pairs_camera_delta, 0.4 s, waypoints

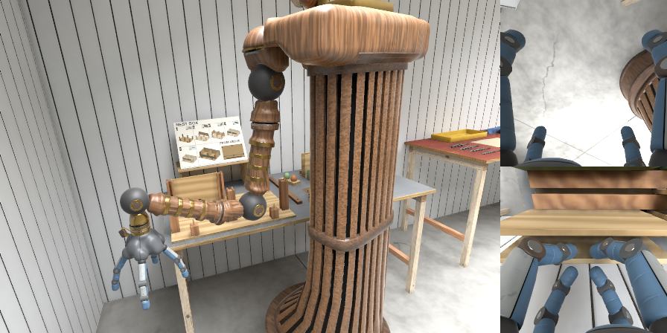R 757 -176 2070, 7 95 30, -88 -8 46, 33, tips 0 -27 179, 26 0 178, 0 26 179, -26 0 178. L -328 373 913, 6 95 29, -20 -28 94, 195, tips 0 110 179, 110 0 179, 0 -110 179, -110 0 179. Base. Camera 683, -7 -95 -30

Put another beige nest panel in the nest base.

R: position x=+0 y=+17 z=+5 thumb thumb_x=+0 thumb_y=+0 thumb_z=+0 index index_x=+0 index_y=+0 index_z=+0 middle middle_x=+0 middle_y=+0 middle_z=+0 ring ring_x=+0 ring_y=+0 ring_z=+0 | L: position x=+0 y=+0 z=+0 rotation rx=+0.0 ry=+0.0 rz=-0.1
